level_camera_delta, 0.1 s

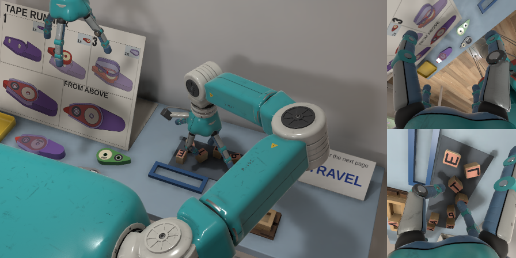R 25 944 825, 0 100 0, 75 0 66, 33, tips 0 -23 123, 96 0 109, 0 23 123, -96 0 108. L -250 669 883, 0 100 0, 94 0 -35, 126, tips 0 73 123, 73 0 123, 0 -73 123, -73 0 123. Camera 1809, 0 73 68, 100 0 0

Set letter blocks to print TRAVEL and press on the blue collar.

R495507508500502500501t500500500i500500500m500499500r500500500 L500500500
